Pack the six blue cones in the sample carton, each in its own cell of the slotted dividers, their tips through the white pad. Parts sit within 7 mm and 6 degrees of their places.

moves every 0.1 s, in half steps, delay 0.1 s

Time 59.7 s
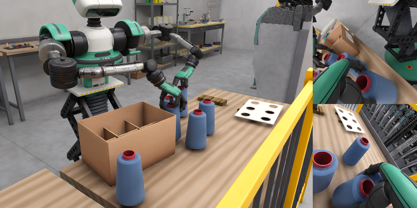C521 R516604512500600501600500504068t514503625i524586625m506586625r491540558l479540553e416555472 L531608583500600500574500568067t515494625i524412625m506412625r491460557l479460552e512539666

R498404501500488500500r499501499l500501498e501454495
R500398500500486500500e502450496
R500396500498484501500e504454500 Lr500498499l500499499
R500396500500484500500r500501499l500501499e509458504
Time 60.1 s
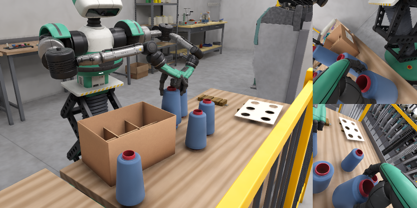C521 R516583512500600500599500514068t515503625i524586625m506586625r490541557l479541551e416546470 L531608583500600500574500568067t515494625i524412625m506412625r490459557l478459551e512539666

R497396495500484500500e504460502
R486400485500482500500e495464499
R471416466500482500500e482474492
R453442444500482500500e459488482
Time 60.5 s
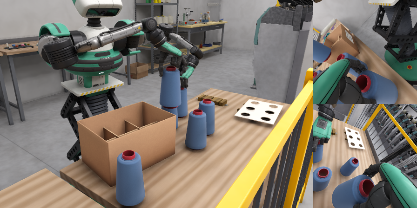C521 R513561510500600500596500527068t515503625i524586625m506586625r490542556l478542551e416537471 L531608583500600500574500568067t515494625i524412625m506412625r490457556l478458550e512539666

R442464428501482502500e445500477
R436478422501484502500e440508477
R435482420500484500500e440510480
R435484420500484500500e444510484
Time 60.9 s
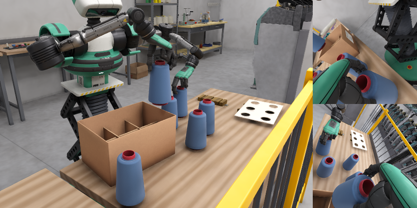C521 R501554494500600500592500539068t515503625i524586625m506586625r490542556l478542551e405537466 L531608583500600500574500568067t515494625i524412625m506412625r490457556l478458550e512539666

R436486422501484502500e445508488
R436486422501484502500
R438496425501484502500
R444518431499484503500
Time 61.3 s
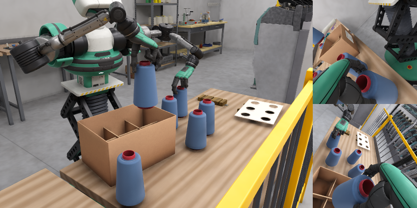C521 R486551477501600500587499550068t515503625i524586625m506586625r490542556l478542551e393538463 L531608583500600500574500568067t515494625i524412625m506412625r490457556l478458550e512539666

R457532446498484501500
R477538472500488500500
R492530491501492502500 L501500502
R499514498
